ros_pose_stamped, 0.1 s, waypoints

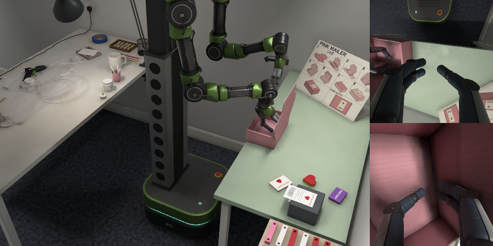R 482 3 837, 52 8 -85, 86 -7 51, 23, tips 0 -21 145, 12 19 147, -12 19 146. L 401 246 951, 3 -25 -97, 2 97 -25, 22, tips 0 20 145, 12 -19 147, -12 -19 147. Base. Camera 803 -1580 2052, -37 71 -60, 89 46 0
right_pose: {position: {x: 0.4823, y: 0.0031, z: 0.8370}, orientation: {x: 0.697, y: 0.663, z: 0.223, w: 0.155}}
right_gripper: {position: 0.0225}
right_thumb: {thumb_x: 0.0000, thumb_y: -0.0205, thumb_z: 0.1454}
right_index: {index_x: 0.0115, index_y: 0.0192, index_z: 0.1465}
right_middle: {middle_x: -0.0115, middle_y: 0.0190, middle_z: 0.1464}
left_pose: {position: {x: 0.4011, y: 0.2460, z: 0.9511}, orientation: {x: 0.006, y: 0.992, z: -0.127, w: 0.016}}
left_gripper: {position: 0.0218}
left_thumb: {thumb_x: 0.0000, thumb_y: 0.0200, thumb_z: 0.1450}
left_index: {index_x: 0.0115, index_y: -0.0190, index_z: 0.1467}
left_middle: {middle_x: -0.0115, middle_y: -0.0187, middle_z: 0.1466}
base: {forward: 0.0000, left: 0.0000, turn_left: 0.000}

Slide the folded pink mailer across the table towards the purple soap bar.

right_pose: {position: {x: 0.5055, y: 0.0016, z: 0.8370}, orientation: {x: 0.698, y: 0.663, z: 0.227, w: 0.150}}
right_gripper: {position: 0.0231}
right_thumb: {thumb_x: 0.0000, thumb_y: -0.0213, thumb_z: 0.1455}
right_index: {index_x: 0.0115, index_y: 0.0195, index_z: 0.1470}
right_middle: {middle_x: -0.0115, middle_y: 0.0189, middle_z: 0.1473}
left_pose: {position: {x: 0.3992, y: 0.2540, z: 0.9531}, orientation: {x: 0.006, y: 0.992, z: -0.123, w: 0.015}}
left_gripper: {position: 0.0217}
left_thumb: {thumb_x: 0.0000, thumb_y: 0.0201, thumb_z: 0.1450}
left_index: {index_x: 0.0115, index_y: -0.0194, index_z: 0.1467}
left_middle: {middle_x: -0.0115, middle_y: -0.0190, middle_z: 0.1457}
base: {forward: 0.0007, left: -0.0005, turn_left: 0.000}
